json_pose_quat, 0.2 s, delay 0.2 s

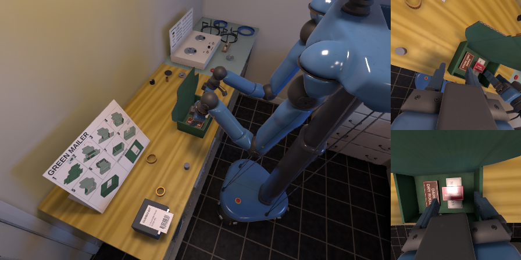R 521 -62 127, 34 7 -94, 12 -99 -3, 86. L 483 184 216, 39 -19 -90, 27 -91 31, 50. Base. Camera 224 821 1003, 22 -58 -79, -92 -39 3
{"right": {"position": [0.521, -0.062, 0.127], "rotation": [0.027, -0.982, -0.058, -0.176], "gripper": 0.086}, "left": {"position": [0.483, 0.184, 0.216], "rotation": [0.129, 0.961, 0.166, 0.179], "gripper": 0.050}, "base": [0.000, 0.000, 0.000]}

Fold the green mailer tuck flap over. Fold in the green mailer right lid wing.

{"right": {"position": [0.525, -0.127, 0.163], "rotation": [0.111, -0.949, -0.240, -0.174], "gripper": 0.058}, "left": {"position": [0.511, 0.166, 0.220], "rotation": [0.247, 0.913, 0.313, 0.083], "gripper": 0.043}}
